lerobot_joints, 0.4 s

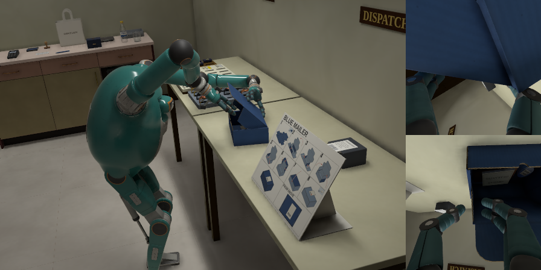R joints 146 57 -121 138 57 -63 28, 471 -109 176, 71 1 -71, -4 100 -2, 29, tips 0 -24 145, 12 23 147, -12 23 147. L joints 74 42 -41 51 136 -77 -117, 608 77 114, -6 -96 -27, 52 20 -83, 109, tips 0 64 146, 12 -63 146, -12 -63 147. Torso joints 448. Base. Camera 364 -1896 879, -2 91 -41, 100 -2 -9
{"right_j1.pos": 145.9, "right_j2.pos": 56.8, "right_j3.pos": -120.6, "right_j4.pos": 137.6, "right_j5.pos": 57.1, "right_j6.pos": -63.1, "right_j7.pos": 28.3, "right_grip.pos": 23, "right_thumb_x.pos": 0.0, "right_thumb_y.pos": -23.6, "right_thumb_z.pos": 145.5, "right_index_x.pos": 11.5, "right_index_y.pos": 22.7, "right_index_z.pos": 146.6, "right_middle_x.pos": -11.5, "right_middle_y.pos": 22.7, "right_middle_z.pos": 146.8, "left_j1.pos": 73.7, "left_j2.pos": 41.5, "left_j3.pos": -41.0, "left_j4.pos": 51.3, "left_j5.pos": 136.3, "left_j6.pos": -76.7, "left_j7.pos": -116.7, "left_grip.pos": 87, "left_thumb_x.pos": 0.0, "left_thumb_y.pos": 63.6, "left_thumb_z.pos": 145.8, "left_index_x.pos": 11.5, "left_index_y.pos": -62.6, "left_index_z.pos": 146.5, "left_middle_x.pos": -11.5, "left_middle_y.pos": -62.7, "left_middle_z.pos": 146.7, "t1.pos": 448.5, "forward.pos": 0.0, "left.pos": 0.0, "turn_left.pos": 0.0}

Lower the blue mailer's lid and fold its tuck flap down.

{"right_j1.pos": 151.8, "right_j2.pos": 60.1, "right_j3.pos": -110.6, "right_j4.pos": 142.5, "right_j5.pos": 70.6, "right_j6.pos": -69.2, "right_j7.pos": 14.6, "right_grip.pos": 23, "right_thumb_x.pos": 0.0, "right_thumb_y.pos": -24.7, "right_thumb_z.pos": 144.7, "right_index_x.pos": 11.5, "right_index_y.pos": 22.6, "right_index_z.pos": 146.6, "right_middle_x.pos": -11.5, "right_middle_y.pos": 22.6, "right_middle_z.pos": 146.9, "left_j1.pos": 73.6, "left_j2.pos": 41.3, "left_j3.pos": -41.1, "left_j4.pos": 50.8, "left_j5.pos": 136.3, "left_j6.pos": -76.8, "left_j7.pos": -117.0, "left_grip.pos": 87, "left_thumb_x.pos": 0.0, "left_thumb_y.pos": 64.2, "left_thumb_z.pos": 145.7, "left_index_x.pos": 11.5, "left_index_y.pos": -62.6, "left_index_z.pos": 147.5, "left_middle_x.pos": -11.5, "left_middle_y.pos": -62.6, "left_middle_z.pos": 146.8, "t1.pos": 449.3, "forward.pos": -0.1, "left.pos": 0.0, "turn_left.pos": 0.0}
